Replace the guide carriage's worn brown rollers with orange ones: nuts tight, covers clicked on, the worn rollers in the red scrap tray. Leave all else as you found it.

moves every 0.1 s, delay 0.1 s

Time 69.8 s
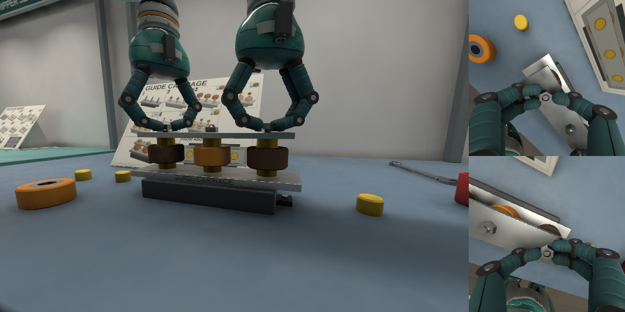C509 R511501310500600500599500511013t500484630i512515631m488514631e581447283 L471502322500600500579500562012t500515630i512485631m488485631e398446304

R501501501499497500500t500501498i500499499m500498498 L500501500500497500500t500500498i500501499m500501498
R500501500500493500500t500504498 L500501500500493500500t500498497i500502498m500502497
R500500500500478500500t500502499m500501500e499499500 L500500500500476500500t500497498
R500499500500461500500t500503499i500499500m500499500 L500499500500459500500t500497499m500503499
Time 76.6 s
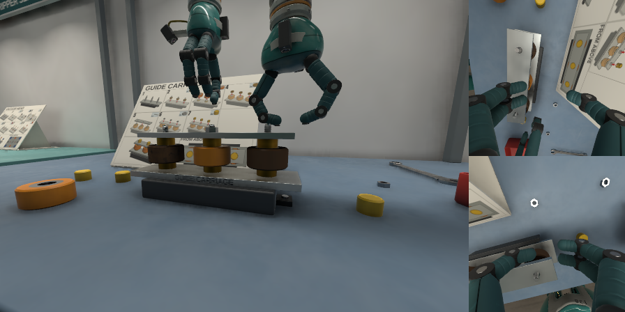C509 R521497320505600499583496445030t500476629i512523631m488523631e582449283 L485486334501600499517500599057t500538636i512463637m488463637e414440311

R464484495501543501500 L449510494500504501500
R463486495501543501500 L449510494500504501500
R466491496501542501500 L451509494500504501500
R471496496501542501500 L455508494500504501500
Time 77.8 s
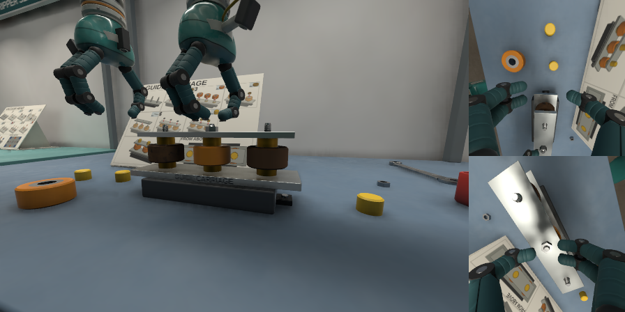C509 R491497316501600500433500426030t500476629i512523631m488523631e559439285 L445494329500600500528500596057t500538636i512463637m488463637e382447290

R500501500
hold
Rt500504500i500496500m500496500
R501502500500501500500t500503499i500499499m500499499
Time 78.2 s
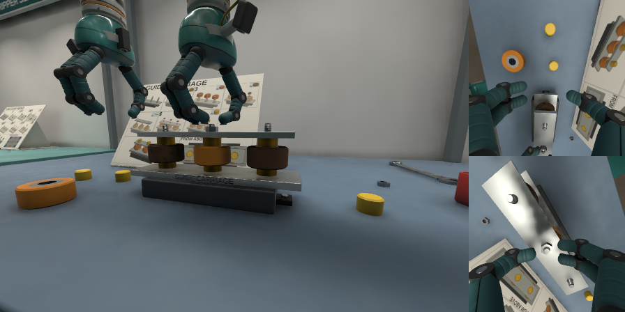C509 R491498316500600500428500430030t500476629i512523631m488523631e559440285 L445494329500600500528500596057t500538636i512463637m488463637e383447290

R501504501501502500500t500504499i500497499m500497499
R501506501t500499500i500499500m500499500
R501507500t500501500i500498500m500498500
R500505500t500502499i500497499m500497499
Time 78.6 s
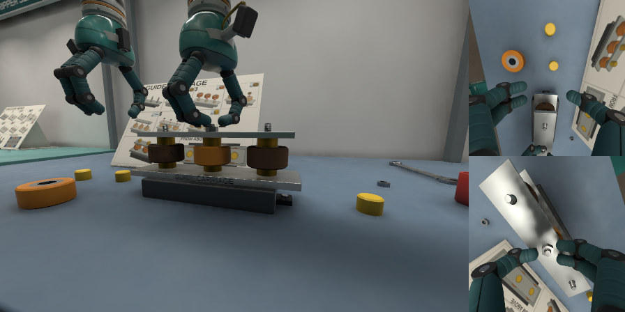C509 R492500316500600500427501432024t500479629i512520630m488521630e560440285 L445494329500600500528500596057t500538636i512463637m488463637e382447290

Rt500499500i500500501m500499500
Rt500502500i500498500m500498500
Rt500499501i500500501m500500501
Rt500502501i500497500m500498501
R500500500500501500500t500504500i500495500m500496500
R500500500499502500500t500505500m500495500
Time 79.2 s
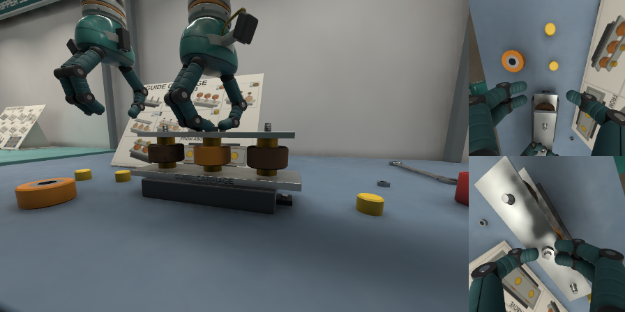C509 R492501316500600500427501432021t500480629i512518630m488518630e560441286 L445494329500600500528500596057t500538636i512463637m488463637e382447290

Ri500495500m500495500
R501501500500500500500t500503500i500495500m500495500
Rt500500501m500501500
R501501500500499500500t500503497i500497498m500496498
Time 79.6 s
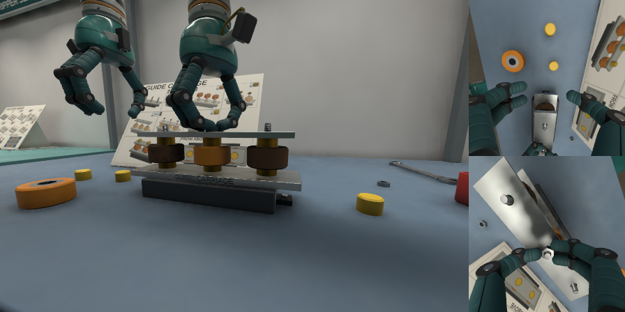C509 R492501316500600500426500433012t500484629i512512630m488515631e560441286 L445494329500600500528500596057t500538636i512463637m488463637e383447290

Rt500509494i500494496m500491495
R500500500500499500500t500513491i500491494m500487493
R500500500500496500500t500511493i500493495
R500500500500493500500t500511494i500493497m500486494
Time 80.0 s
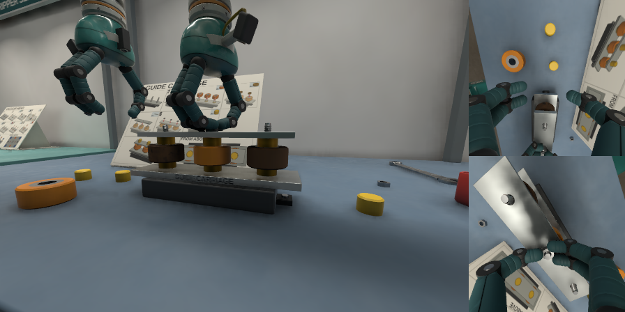C509 R492501316500600500427500432008t500486628i512508628m488515630e560441286 L445494329500600500528500596057t500538636i512463637m488463637e383447290

R500500500500488500500t500508496i500496498m500489495
R500500501500481500500t500509495i500495498m500488494
R500501501500466500500t500510494m500487493
R500501501500453500500t500508496i500496498m500489495
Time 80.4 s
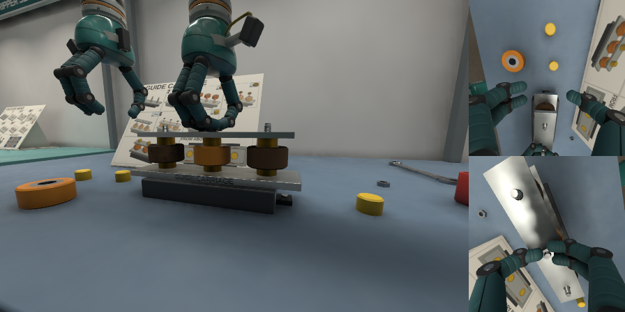C509 R492501316500600500441500419008t500486628i512508628m488514631e560442286 L445494329500600500528500596057t500538636i512463637m488463637e383447290

R500501501500447500500m500488494
R499501500499445500500t500509495i500495498
R499501500499444500500
R499501500500444500500i500496498
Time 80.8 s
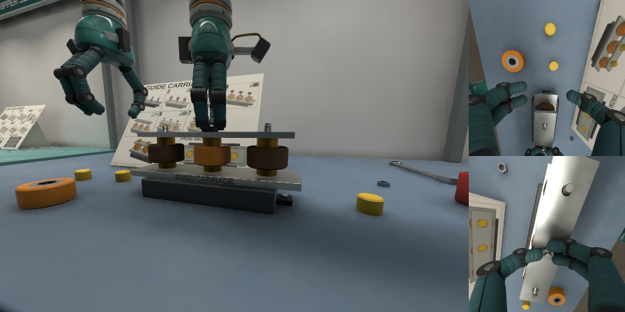C509 R492501316500600500513500401008t500486628i512508628m488514631e560446287 L445494329500600500528500596057t500538636i512463637m488463637e383447290

R499501499500445500500
R499501499500445500500t500508496m500489494
R500501499499445500500
R500501498499445500500
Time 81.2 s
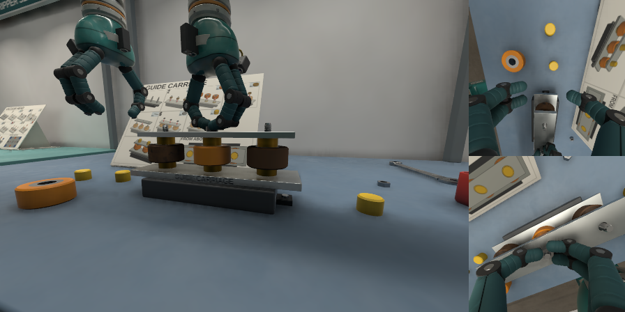C509 R491501317500600500582500443008t500486629i512507629m488514631e560450288 L445494329500600500528500596057t500538636i512463637m488463637e383447290

R500501498500445500500i500497498
R500501498500445500500t500508496
R500501498499444500500
R501501498499445499500
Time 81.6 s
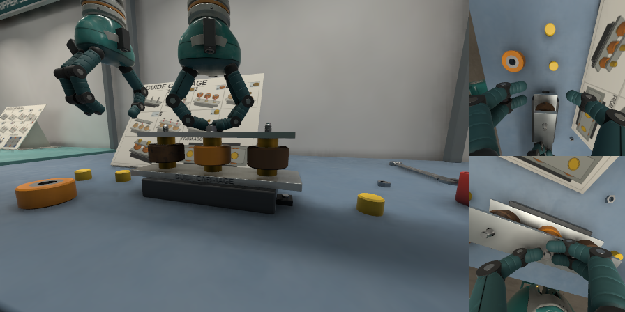C509 R491501317500600500598500522008t500486629i512507629m488514631e560453289 L445494329500600500528500596057t500538636i512463637m488463637e383447290

R501501498500445500500
R502501498500445500500
R502501498499445500500
R502501499499445499500
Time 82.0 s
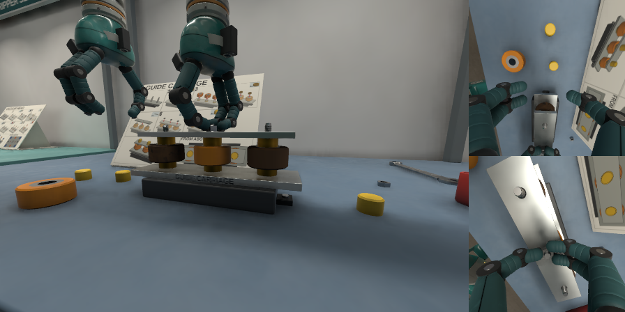C509 R491501316500600500558500581008t500486629i512507629m488514631e560455290 L445494329500600500528500596057t500538636i512463637m488463637e383447290

R503501499500445500500
R503501499500445500500
R503501500499445499500
R503501500499449499500
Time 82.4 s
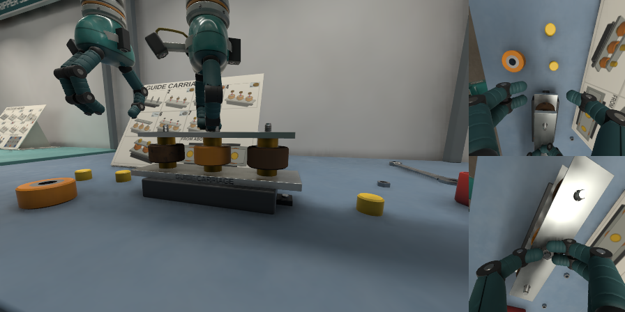C509 R491501316500600500469499595008t500486629i512508628m488514631e560457290 L445494329500600500528500596057t500538636i512463637m488463637e383447290

R502501500500468500500
R502502501500489500500
hold
hold
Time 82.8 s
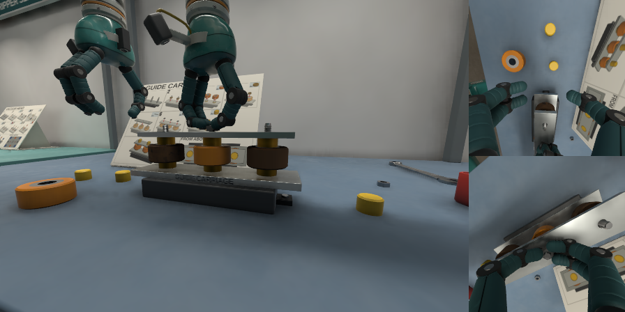C509 R491501316500600500428500569008t500486629i512508628m488514631e560458290 L445494329500600500528500596057t500538636i512463637m488463637e383447290

R502501501500502500500t500505497i500498499m500492495
R502501501500504500500t500502499i500499500m500497499
R502501501500505500500t500499500i500501500m500501500
R502501502500508500500t500498500i500502500m500502500
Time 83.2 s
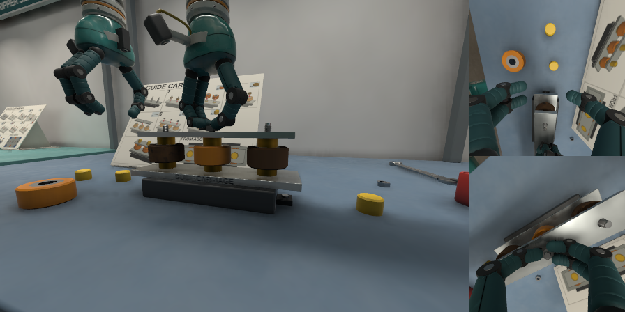C509 R491501315500600500430500571008t500486629i512508628m488514631e560458290 L445494329500600500528500596057t500538636i512463637m488463637e383447290

R502501502500527500500t500496500i500504500m500503500e502495499
R501500501500548500500t500495500i500505500m500505500
R501500501500557500500t500495501i500509501m500503500
R501500501500559500500t500498501i500510502
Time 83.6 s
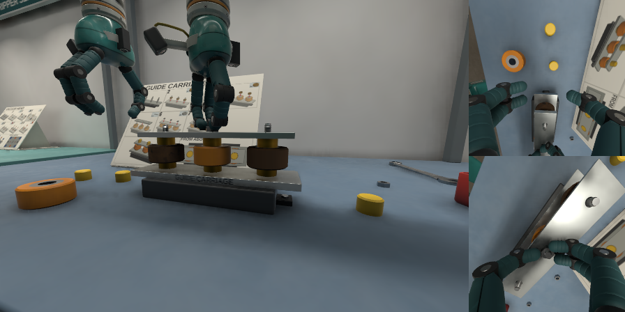C509 R491501316500600500471500596016t500482629i512512628m488518631e560457290 L445494329500600500528500596057t500538636i512463637m488463637e383447290

R501500501500559500500i500510502
R500500500500558500500i500504502
R500500500500558500500i500500501
R500500500501558500500
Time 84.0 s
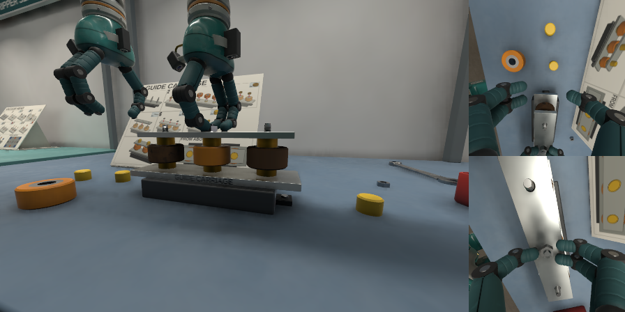C509 R491501316500600500555500583022t500480630i512521631m488519631e560455290 L445494329500600500528500596057t500538636i512463637m488463637e382447290

R500500501501557500500i500498500
R500500501500557500500
R500500500500558500500
R500500500500558500500e499490498
